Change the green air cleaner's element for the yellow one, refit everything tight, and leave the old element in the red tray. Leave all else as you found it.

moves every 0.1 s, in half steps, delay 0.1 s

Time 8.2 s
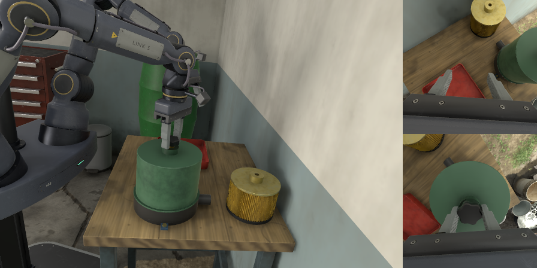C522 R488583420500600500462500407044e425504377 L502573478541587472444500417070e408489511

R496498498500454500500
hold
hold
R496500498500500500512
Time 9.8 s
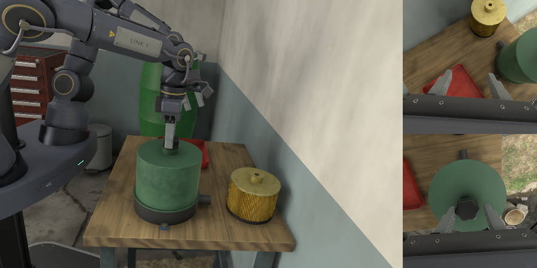C522 R486581418501600500503500400056e425504373 L502573478541587472444500417070e408489511

R467498457
R485498445
R505498445
R521498453500502500500
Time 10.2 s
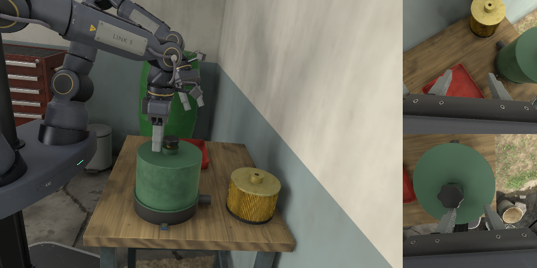C522 R480580410500600500503500400056e419501367 L502573478541586472444500417070e408489511

R538498469
R549498484
R550500500
R544500509
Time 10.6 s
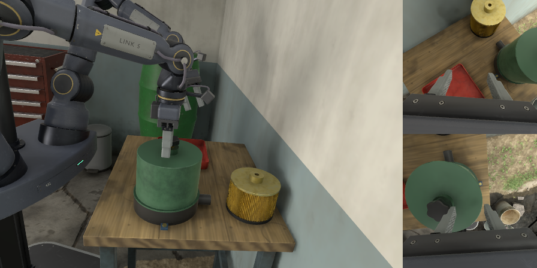C522 R488580405500600500502500400056e421503366 L502573478541587472444500417070e408489511

R536498523
R528498541
R510498551
R492498553
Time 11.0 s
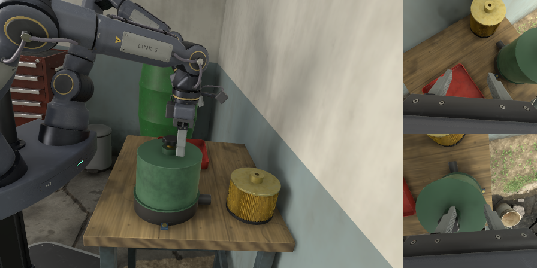C522 R496580410500600500502500400056e428508371 L502573478541587472444500417070e408489511

R472498542
R454498534 L496498498
R441498515
R440498497
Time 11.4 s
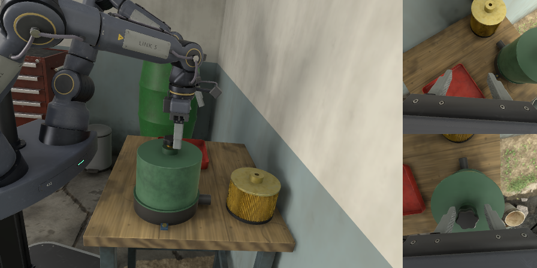C522 R491580419501600500502500400056e428506375 L502573479541586472444500417070e408489511

R447498485
R454498471
R469498456e475490467
R487498446
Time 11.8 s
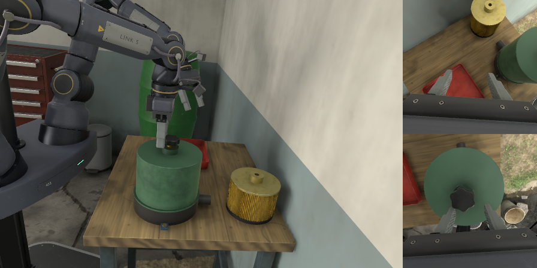C522 R481580416500600500503500400056e421501371 L502573478541586472444500417070e408489511

R507498446
R522498451
R536498468
R549500484
